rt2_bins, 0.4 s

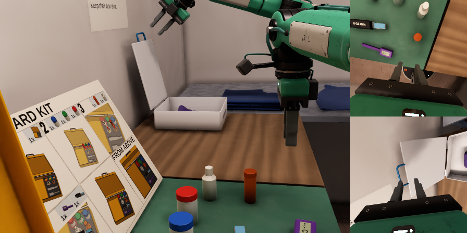R 866 -276 1187, 74 6 -67, -67 -6 -74, 31. L 377 289 982, 0 0 -100, 10 -99 0, 35. Base. Camera 376 978 1223, 32 -91 -28, -95 -31 -6

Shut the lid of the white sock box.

0 154 130 132 131 107 128 183 128 128 128 128 128 128 175 128 128 128
